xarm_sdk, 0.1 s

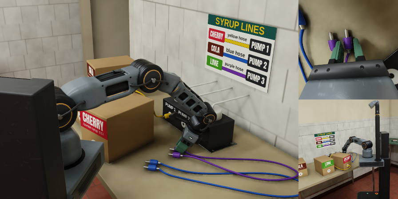R 453 -335 27, 0 49 -87, 100 1 0, 28. Base. Camera -749 -469 751, 90 20 -39, 22 -98 0
arm.set_servo_cartesian([453.4, -335.4, 27.0, 179.9, -29.4, 90.7])
arm.set_gripper_position(257)
base.move(0.0, 0.0, 0.0)

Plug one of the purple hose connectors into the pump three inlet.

arm.set_servo_cartesian([454.1, -334.3, 19.0, 179.6, -29.3, 90.8])
base.move(0.3, 0.0, 0.0)
